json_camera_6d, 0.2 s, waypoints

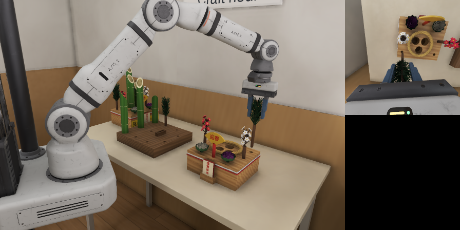R 301 -3 896, -2 95 31, -85 -18 50, 36. Base. Camera 507, 1 -95 -31
{"arm": {"position": [0.301, -0.003, 0.896], "rotation": [-0.527, 0.250, -0.812, -0.850, -0.180, 0.495], "gripper": 0.036}, "base": [0.000, 0.000, 0.000]}

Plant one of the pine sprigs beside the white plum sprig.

{"arm": {"position": [0.300, 0.011, 0.895], "rotation": [-0.527, 0.250, -0.812, -0.850, -0.181, 0.495], "gripper": 0.034}, "base": [0.000, 0.000, 0.001]}
